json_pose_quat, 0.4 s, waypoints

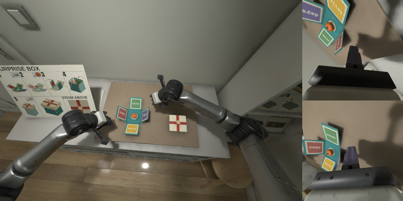R 548 -47 85, 25 40 -88, 35 -89 -30, 0. L 447 192 86, 31 -39 -87, -32 81 -48, 0. Base. Head -4 60. Camera 226 -5 659, 49 -3 -87, -7 -100 0
{"right": {"position": [0.548, -0.047, 0.085], "rotation": [0.182, -0.959, -0.151, -0.157], "gripper": 0.000}, "left": {"position": [0.447, 0.192, 0.086], "rotation": [0.117, -0.198, 0.945, -0.232], "gripper": 0.000}, "base": [0.000, 0.000, 0.000], "head": [-0.069, 1.053]}

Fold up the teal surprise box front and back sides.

{"right": {"position": [0.597, -0.017, 0.089], "rotation": [0.175, -0.893, -0.399, -0.113]}, "left": {"position": [0.386, 0.162, 0.087], "rotation": [0.051, -0.410, 0.873, -0.259]}, "head": [-0.066, 1.052]}
